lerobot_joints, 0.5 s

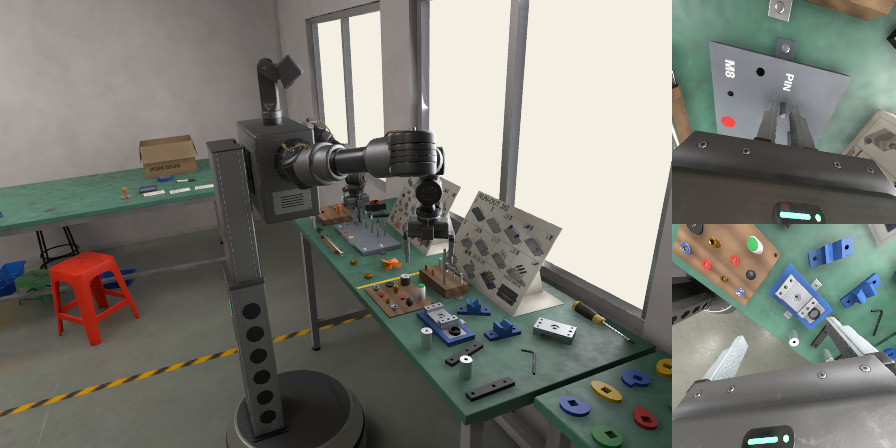R joints 123 66 -134 131 -72 1 -86, 368 -426 217, 0 0 -100, 82 -57 0, 110. L joints 82 49 -115 98 -60 -9 48, 471 381 45, 0 0 -100, 100 1 0, 18. Torso joints 814. Base. Camera -256 -1482 810, 29 88 -36, 94 -34 -7
{"right_j1.pos": 122.8, "right_j2.pos": 66.5, "right_j3.pos": -133.7, "right_j4.pos": 130.5, "right_j5.pos": -72.1, "right_j6.pos": 1.2, "right_j7.pos": -85.7, "right_grip.pos": 100, "left_j1.pos": 82.5, "left_j2.pos": 49.1, "left_j3.pos": -115.5, "left_j4.pos": 97.7, "left_j5.pos": -59.6, "left_j6.pos": -8.8, "left_j7.pos": 47.7, "left_grip.pos": 16, "t1.pos": 814.0, "forward.pos": 0.0, "left.pos": 0.0, "turn_left.pos": 0.0}

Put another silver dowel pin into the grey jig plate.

{"right_j1.pos": 123.0, "right_j2.pos": 66.5, "right_j3.pos": -133.8, "right_j4.pos": 130.7, "right_j5.pos": -72.2, "right_j6.pos": 1.2, "right_j7.pos": -85.6, "right_grip.pos": 100, "left_j1.pos": 89.6, "left_j2.pos": 53.1, "left_j3.pos": -113.9, "left_j4.pos": 103.8, "left_j5.pos": -66.4, "left_j6.pos": -5.8, "left_j7.pos": 49.8, "left_grip.pos": 16, "t1.pos": 813.5, "forward.pos": 0.0, "left.pos": 0.0, "turn_left.pos": 0.0}
